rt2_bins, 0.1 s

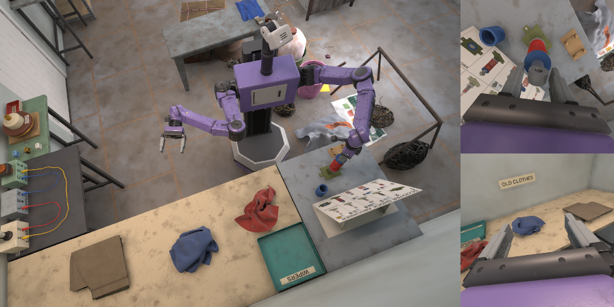R 386 -561 318, 97 -24 -10, -24 -97 4, 94. L 560 286 243, 0 0 -100, -75 66 0, 46. Base. Camera 995 -277 1488, -41 0 -91, 17 98 -8

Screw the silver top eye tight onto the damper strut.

0 128 128 128 128 128 128 0 128 128 128 128 129 151 131 128 128 128
